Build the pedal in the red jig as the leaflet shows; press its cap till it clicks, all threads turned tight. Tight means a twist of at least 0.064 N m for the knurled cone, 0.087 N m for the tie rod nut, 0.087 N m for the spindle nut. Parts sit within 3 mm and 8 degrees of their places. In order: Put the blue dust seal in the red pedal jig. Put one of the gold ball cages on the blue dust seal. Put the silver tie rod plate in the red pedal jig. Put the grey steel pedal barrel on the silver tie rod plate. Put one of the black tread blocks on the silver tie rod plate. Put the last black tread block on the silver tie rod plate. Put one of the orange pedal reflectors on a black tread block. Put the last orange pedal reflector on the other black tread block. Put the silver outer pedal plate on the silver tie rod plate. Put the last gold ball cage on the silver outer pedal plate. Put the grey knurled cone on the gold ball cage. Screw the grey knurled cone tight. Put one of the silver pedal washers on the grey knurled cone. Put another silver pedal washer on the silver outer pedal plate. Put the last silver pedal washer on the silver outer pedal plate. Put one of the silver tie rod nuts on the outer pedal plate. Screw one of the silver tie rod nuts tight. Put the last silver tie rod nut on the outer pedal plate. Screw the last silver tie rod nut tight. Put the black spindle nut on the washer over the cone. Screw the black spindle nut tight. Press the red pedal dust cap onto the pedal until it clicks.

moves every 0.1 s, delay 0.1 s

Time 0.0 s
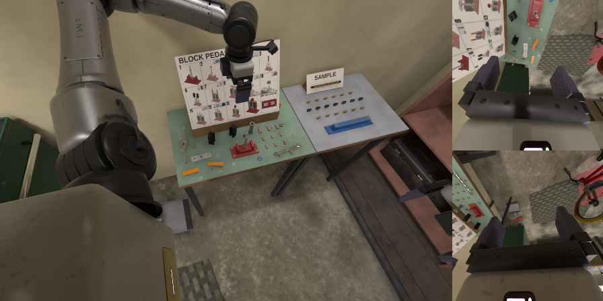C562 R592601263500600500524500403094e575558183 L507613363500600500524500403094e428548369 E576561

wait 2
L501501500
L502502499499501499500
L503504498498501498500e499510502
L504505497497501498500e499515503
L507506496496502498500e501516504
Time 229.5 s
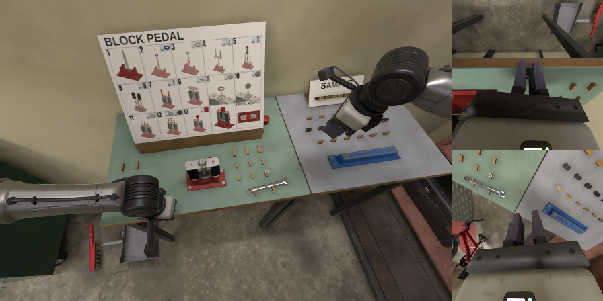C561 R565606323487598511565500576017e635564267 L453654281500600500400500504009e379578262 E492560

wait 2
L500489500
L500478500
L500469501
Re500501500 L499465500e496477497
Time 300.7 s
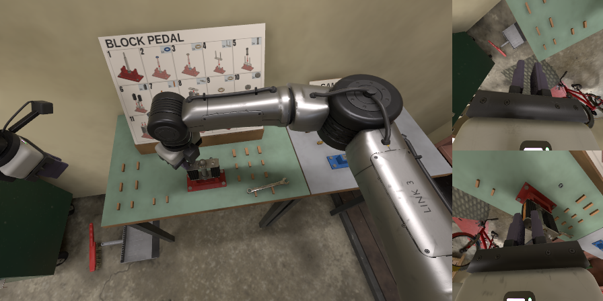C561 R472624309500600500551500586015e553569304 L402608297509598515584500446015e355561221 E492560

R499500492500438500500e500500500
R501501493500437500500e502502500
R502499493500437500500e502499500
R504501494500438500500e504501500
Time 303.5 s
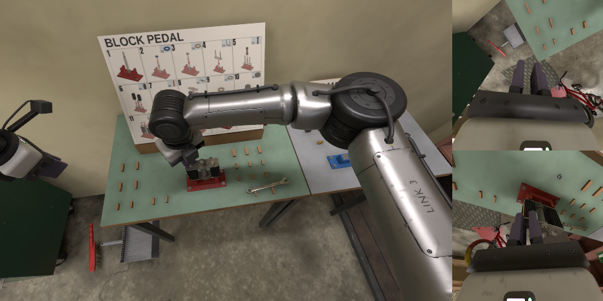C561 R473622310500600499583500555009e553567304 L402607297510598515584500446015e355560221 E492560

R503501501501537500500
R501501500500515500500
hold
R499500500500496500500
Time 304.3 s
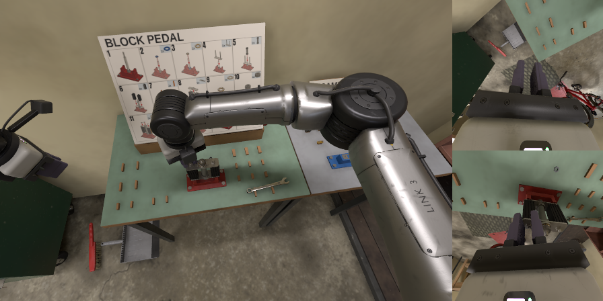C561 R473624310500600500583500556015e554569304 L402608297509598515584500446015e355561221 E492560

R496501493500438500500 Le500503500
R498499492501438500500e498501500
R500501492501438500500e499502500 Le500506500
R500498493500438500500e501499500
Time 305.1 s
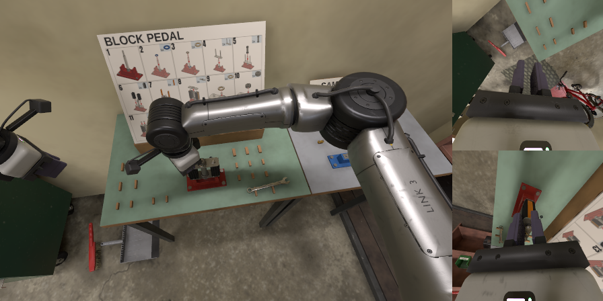C561 R472622304500600500427500569015e553568304 L402606297510598515584500446015e355561221 E492560

R507501498500438500500e507499501
R507500499500442500492
R505500500500462500500
R502502500500485500500
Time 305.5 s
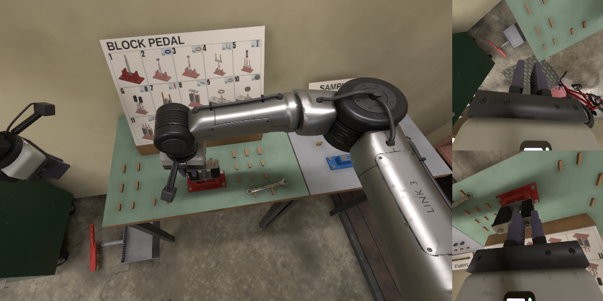C561 R475625304500600500400500491015e556571304 L402609297510598515584500446015e355561221 E492560

hold
hold
hold
R498500500500504500500
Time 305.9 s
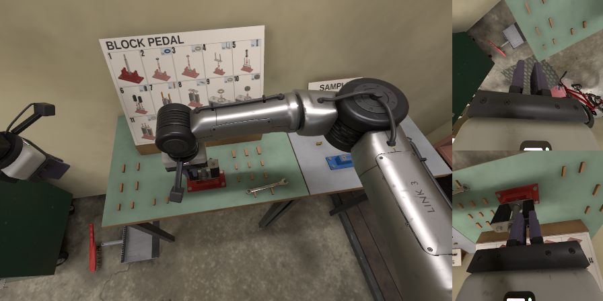C561 R476625304500600500401500486009e557571304 L402609297510598515584500446015e355561221 E492560

R496500500500525500500
R493500500500548500500e494499499
R491500502500560500500e492498500
R491500503500562500500e492498499
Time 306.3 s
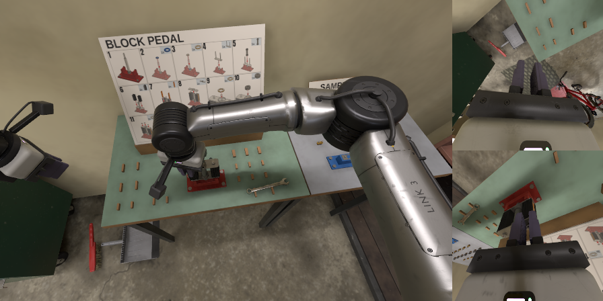C561 R474623304500600500405500531009e556569304 L402607297509598515584500446015e355560221 E492560

R492500505500562501500
R493500506500562501500
R495500507500562500500
R496500508500562500500e496498500
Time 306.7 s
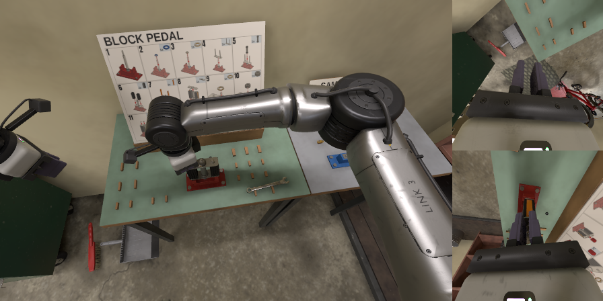C561 R472622306500600500465501594009e553568304 L402606297510598515584500446015e355561221 E492560

R498500508501562500500e499496499
R500499508501562501500e501495500
R502499507500562501500
R503499507500563501500
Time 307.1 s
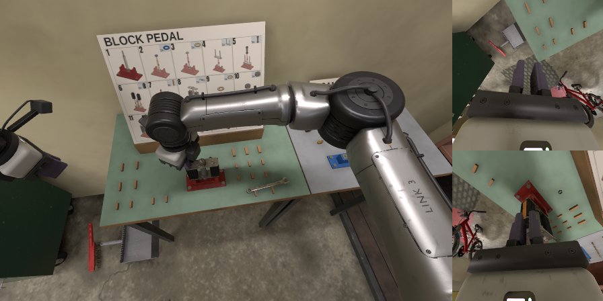C561 R472623309500600500551500586009e552568304 L402607297510598515584500446015e355561221 E492560

R505499505500562500500
R505499504500558500506e506495500
R503499502500537500500e504494500
R500499501501515500500
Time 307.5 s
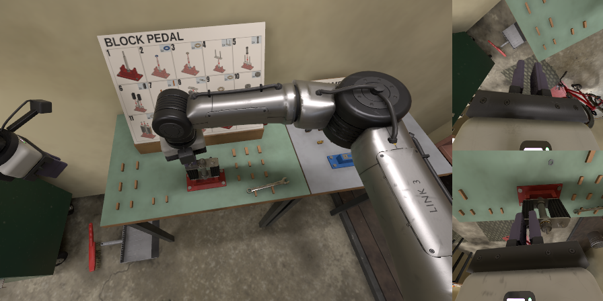C561 R474623311500600499598500519010e555567304 L402607297510598515584500446015e355561221 E492560

R499500501
R500501500500500500500
hold
hold
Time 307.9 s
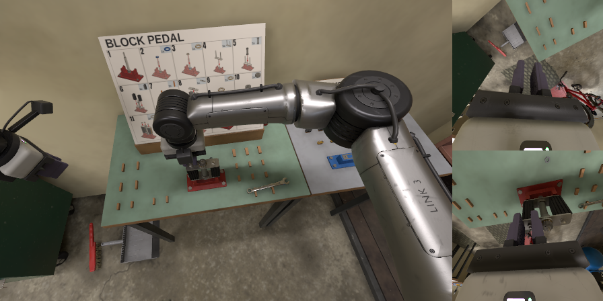C561 R474623311500600500599500514015e555567304 L402607297510598515584500446015e355561221 E492560

hold
R497500499500476500500
R495500498500453500500
R494500496500443500500
R494500495500442500500e495500500
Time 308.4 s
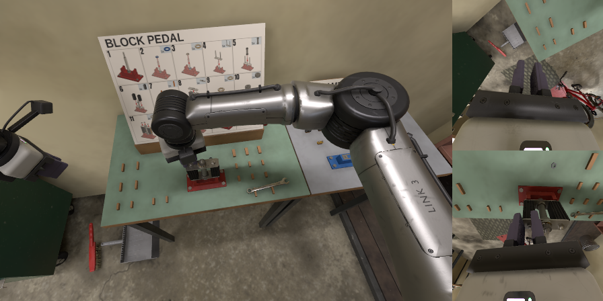C561 R473623310500600500590500545015e554568304 L402607297510598515584500446015e355561221 E492560

R495500494500442500500 Le500499500
R497500494500442500500e497501500
R499501493500442500500e499502500 Le501505501
R500498492500442500500e500498500
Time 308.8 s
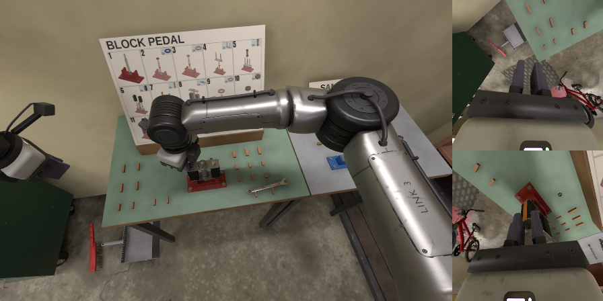C561 R471625308500600500527500596015e553571304 L402609297509598515584500446015e355561221 E492560

R502503493500442500500e502502500 L500501500
R502501494500446500485e502500500
R502503496500465500500
hold
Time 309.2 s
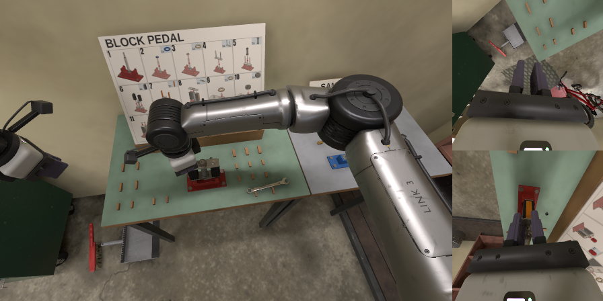C561 R472624305500600500448500586015e553569304 L402607297509598515584500446015e355561221 E492560

hold
hold
R500500501500500500500
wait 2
R498500503500522500500
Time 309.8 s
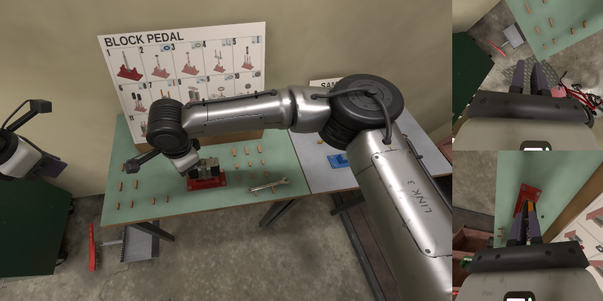C561 R472623305500600500438500579009e553569304 L402607297509598515584500446015e355561221 E492560

R497500506500544500500
R498500507500553500500e498499500
R499500507500553500500e499497500
R501500507500554500500e500497500
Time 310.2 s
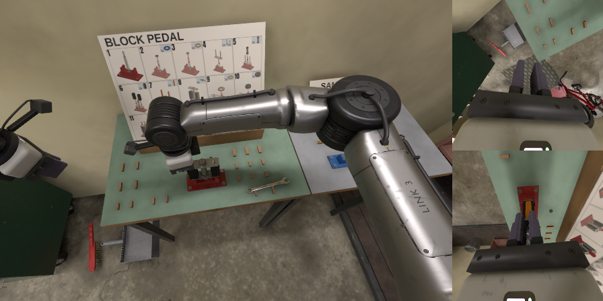C561 R471624307500600500483500599009e553570304 L402607297509598515584500446015e355561221 E492560

R502500506500551500500e502498500
R501500504500533500500e501499500
R501500501500513500500
R500500500500503500500
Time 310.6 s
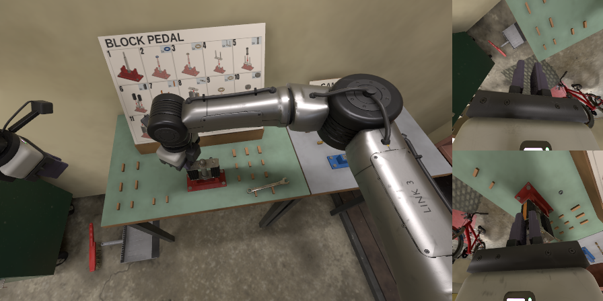C561 R472624309500600500546500589009e553569304 L402607297509598515584500446015e355561221 E492560

hold
hold
hold
R502500502500521500500
R503500504500542500500
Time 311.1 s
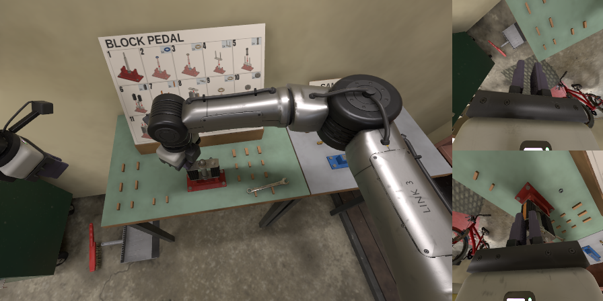C561 R472624309500600500548500587009e553569304 L402607297510598515584500446015e355561221 E492560

R505500504500552500500
R506500502500550500500e505496500
R504500500499532500500
R502500496498512499500
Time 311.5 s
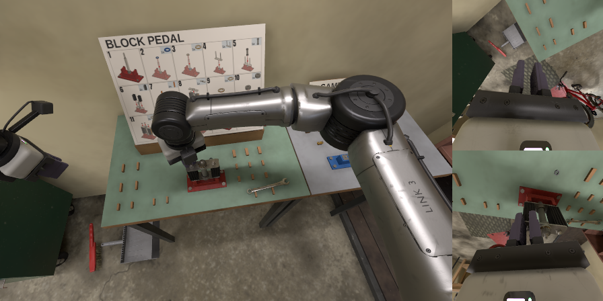C561 R473624311499600501592500540007e555568304 L402607298509598515584500446015e355561221 E492560

hold
hold
hold
hold
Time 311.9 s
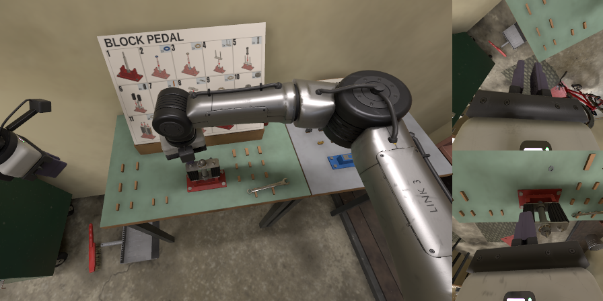C561 R474623312500600501596500530000e555567304 L402606298509598515584500446015e355561221 E492560

R500501498500500500500
hold
hold
hold
hold
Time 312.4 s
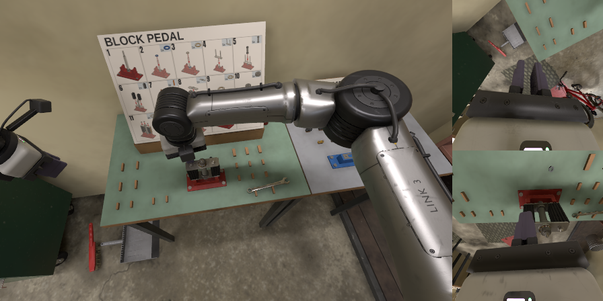C561 R474623312499600501596500529000e555567304 L402606297509598515584500446015e355561221 E492560

R500495498499498500518
R499490498499493500500
R499491496499480500500
R498495495500467500500
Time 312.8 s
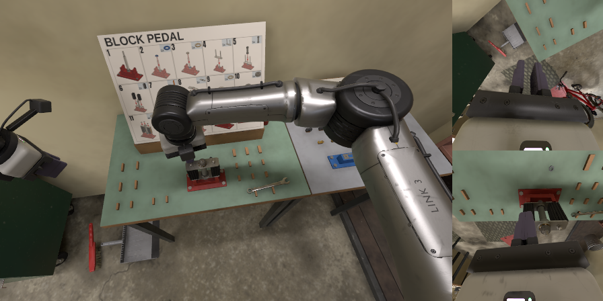C561 R474621312499600501595500532003e555566304 L402606297509598515584500446015e355561221 E492560

R498499495500459500500
R498500494500455499500e497501500
R499500493500454499500e497500500
R499500493500454500500e498500500
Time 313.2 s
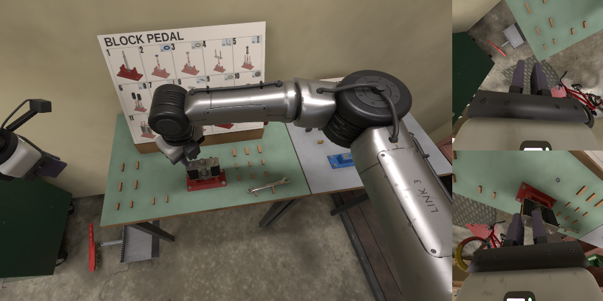C561 R473620310500600500564500577018e554567304 L402607297509598515584500446015e355561221 E492560

R500500494500454500500e499502500
R500499493500454500500
R501499493500455500500
R501500493500457500500e500499500
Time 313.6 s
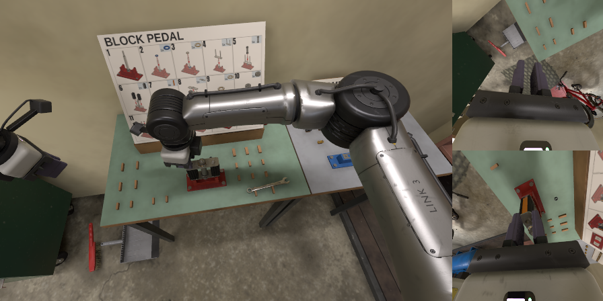C561 R473620307500600500503500600018e554567304 L402606297510598515584500446015e355561221 E492560

R502500495500465500500e501498500
R501500496500475500500e501499500
R501500498500486500500
hold
